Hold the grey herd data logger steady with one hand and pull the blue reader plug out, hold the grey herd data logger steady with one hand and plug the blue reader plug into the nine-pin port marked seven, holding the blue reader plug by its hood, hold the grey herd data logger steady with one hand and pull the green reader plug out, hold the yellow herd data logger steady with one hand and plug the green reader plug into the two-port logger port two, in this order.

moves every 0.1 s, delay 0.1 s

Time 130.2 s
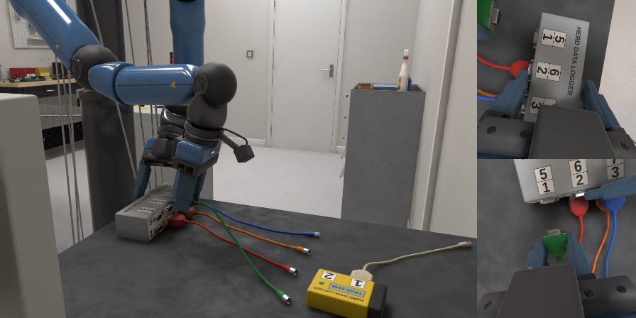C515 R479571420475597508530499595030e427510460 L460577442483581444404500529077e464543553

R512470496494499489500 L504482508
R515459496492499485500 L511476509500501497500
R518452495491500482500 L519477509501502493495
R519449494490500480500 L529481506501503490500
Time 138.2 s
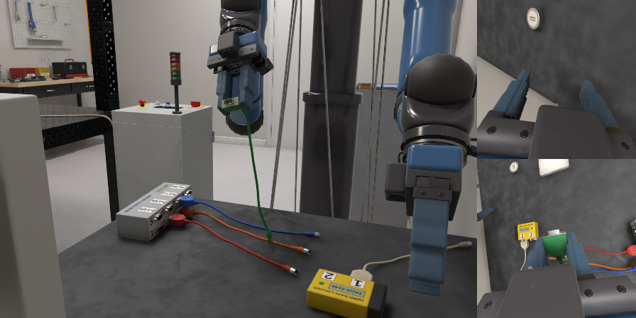C515 R502524410496577437410525536030e507541498 L550557333477578442537562569072e592528440

hold
hold
hold
R509509496502500499500 L500503506504501501500
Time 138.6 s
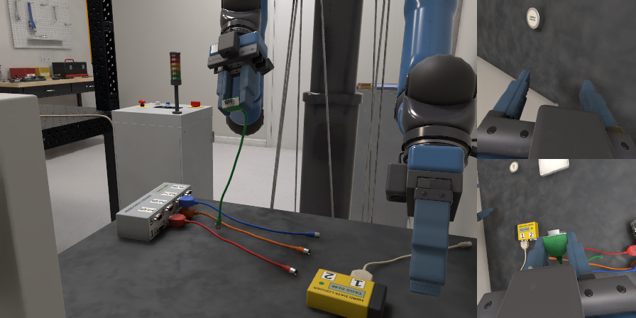C515 R502525410496578437410525537030e507541498 L550557334477579443537561570072e592528440

R520520491503499497500 L501507512509502501500
R528527488504499496500 L503511517514502502500
R533532486505498496500 L503514521517503503500
R534536486507499497500 L502515523519504503500
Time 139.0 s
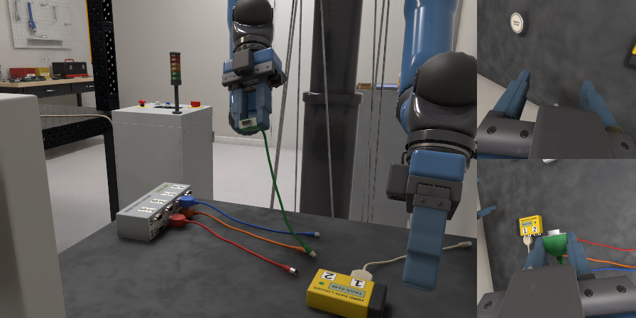C515 R515538404501582443411527537030e509541499 L551563342472589462538546580072e593527438

R532537486508499498500 L502514524519504503500
R530538487509500500500 L503514525519504503500
R529539488510501502500 L502514526520504504500
R527540490512501505500 L502514525520503504500
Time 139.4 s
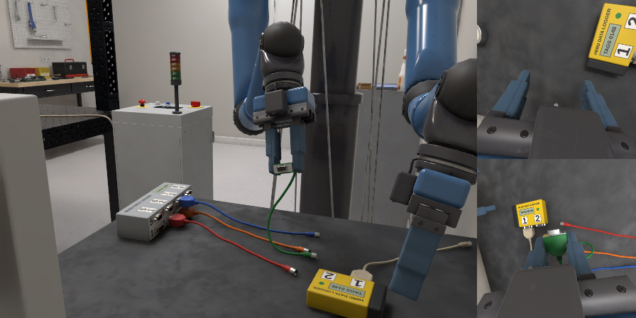C515 R526553399501589454411522541030e513540494 L552568351467594488541526587072e595524434

R525541490512501506500 L503513523519503503500
R524539490512501506500 L503511521516503503500
R522536491511501506500 L502508517513503503500
R517527494509501505500 L501505513510502502500
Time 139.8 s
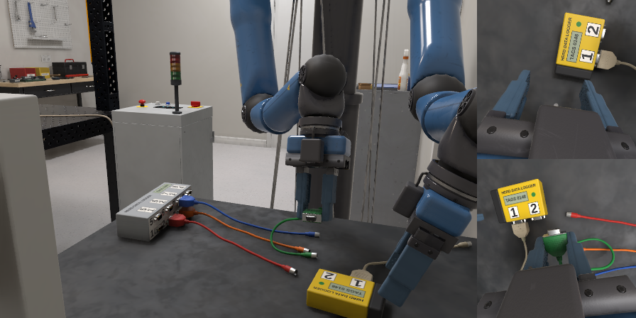C515 R538572394490596473411503545030e519536485 L553573361463592514545504589072e596522430

R511518497506501503500 L501503509507501501500
R505508499 L500501505504501501500
R501502500 L500500502
R500500500500500500500
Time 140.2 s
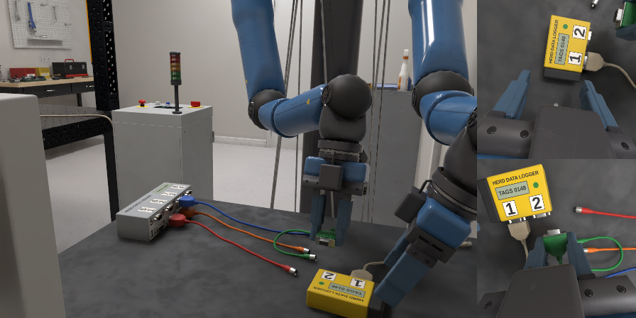C515 R540575393488597477411500546030e521534481 L554574363462591519546500589072e596520429

hold
R500499500
hold
hold
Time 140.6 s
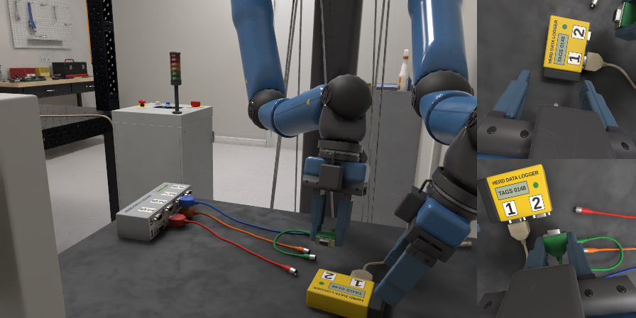C515 R540575393488597477411500546030e521534481 L554574363462591519546500589072e596520429

hold
R505512500 L501508506500499500500
R510524499500499500500 L502516511
R510526496 L500519509
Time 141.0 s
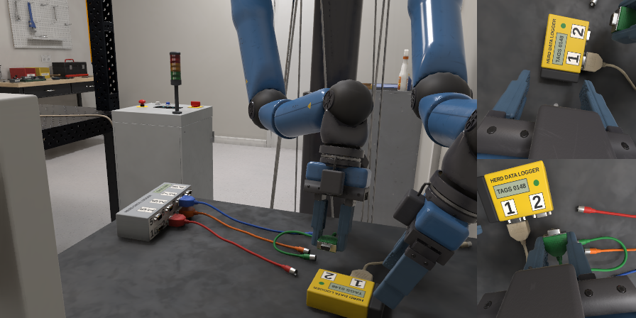C515 R542581393488597477411500545030e522534481 L554578365462591519545500589072e596523431

R508520493 L497518504
R503512492 L496517502
R498504493 L496515502
R497499495 L498508501
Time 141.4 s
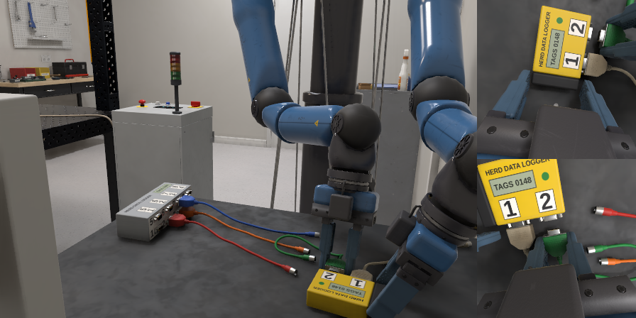C515 R543587390488597477411500545030e523532478 L553585367462591519545500589072e596523432

hold
hold
L500500501500500500460
L500500501500500500460
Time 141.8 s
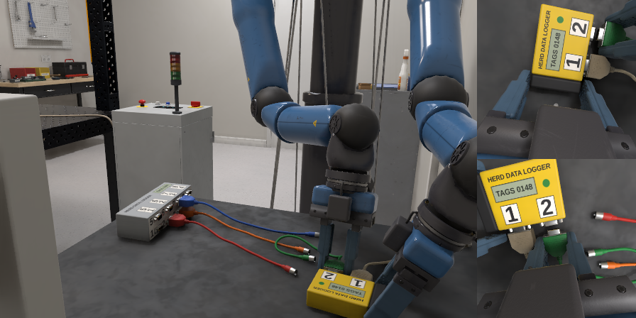C515 R543586389488597477411500545030e523532478 L553586367462591519545500589072e596523432

L500500500500500500460
hold
L500500501500500500460
L500500501500500500490
